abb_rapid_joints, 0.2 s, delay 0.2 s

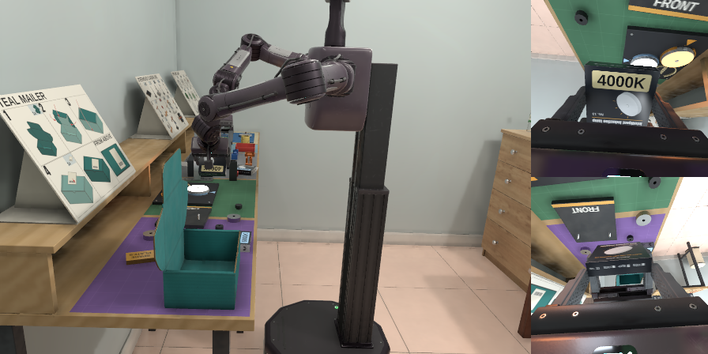R joints 110 19 -121 103 -18 15 -87, 452 126 215, 0 67 -74, -100 -1 0, 90. L joints 92 69 -109 108 -41 32 47, 452 159 173, 0 -75 -67, 100 1 0, 88. Torso joints 811. Base. Camera 286 1474 504, -1 -96 -28, -100 0 3
T_ROB_R: MoveAbsJ [110.2,19.0,-121.5,103.2,-18.5,15.0,-87.2], vmax, fine, tool0;
T_ROB_R: g_MoveTo 89.5;
T_ROB_L: MoveAbsJ [91.9,69.4,-108.6,108.1,-40.6,31.9,46.7], vmax, fine, tool0;
T_ROB_L: g_MoveTo 88.1;
Set_torso [810.8];
Set_base [0.0,0.0,0.0];

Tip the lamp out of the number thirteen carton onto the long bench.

T_ROB_R: MoveAbsJ [110.9,19.9,-121.4,103.8,-18.8,15.7,-87.3], vmax, fine, tool0;
T_ROB_R: g_MoveTo 87.2;
T_ROB_L: MoveAbsJ [91.9,69.4,-108.7,108.0,-40.7,31.9,46.6], vmax, fine, tool0;
T_ROB_L: g_MoveTo 83.8;
Set_base [0.0,-0.2,0.0];
